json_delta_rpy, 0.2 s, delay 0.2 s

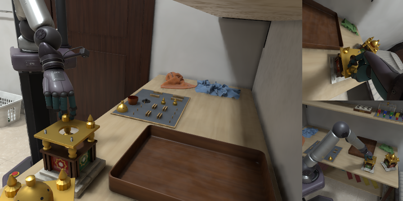R 641 7 173, 0 0 -100, 100 0 0, 1, tips 2 36 124, 27 58 125, 6 45 69, -10 42 62, -22 40 56. Camera 1263 -113 472, -77 52 -37, 53 84 8

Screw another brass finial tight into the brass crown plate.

{"arm": {"grip": 0.00, "thumb": {"thumb_x": 2.9, "thumb_y": 0.6, "thumb_z": -1.5}, "index": {"index_x": -2.4, "index_y": 0.8, "index_z": -0.7}}}
